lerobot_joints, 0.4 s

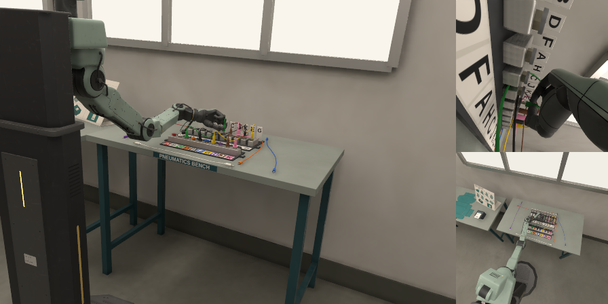R joints 0 49 49 -73 -58 3, 871 -217 934, -3 -94 -33, 98 -9 16, 0, tips 21 42 128, 26 65 130, 8 54 76, -13 52 68. Torso joints 518. Base. Camera -873 -837 1400, 90 31 -31, 34 -94 7
{"j1.pos": -0.4, "j2.pos": 49.1, "j3.pos": 49.3, "j4.pos": -73.2, "j5.pos": -58.1, "j6.pos": 3.3, "grip.pos": 0, "thumb_x.pos": 21.4, "thumb_y.pos": 41.6, "thumb_z.pos": 128.5, "index_x.pos": 25.5, "index_y.pos": 65.4, "index_z.pos": 130.4, "middle_x.pos": 8.0, "middle_y.pos": 54.3, "middle_z.pos": 75.6, "ring_x.pos": -13.4, "ring_y.pos": 52.0, "ring_z.pos": 67.7, "t1.pos": 517.9, "forward.pos": 0.0, "left.pos": 0.0, "turn_left.pos": 0.0}

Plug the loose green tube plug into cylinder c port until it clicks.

{"j1.pos": -0.4, "j2.pos": 49.2, "j3.pos": 48.0, "j4.pos": -73.9, "j5.pos": -57.8, "j6.pos": 4.6, "grip.pos": 0, "thumb_x.pos": 26.4, "thumb_y.pos": 69.6, "thumb_z.pos": 111.5, "index_x.pos": 30.5, "index_y.pos": 40.4, "index_z.pos": 112.4, "middle_x.pos": 8.0, "middle_y.pos": 53.9, "middle_z.pos": 75.9, "ring_x.pos": -13.4, "ring_y.pos": 52.1, "ring_z.pos": 67.7, "t1.pos": 517.8, "forward.pos": -0.2, "left.pos": 0.0, "turn_left.pos": 0.0}
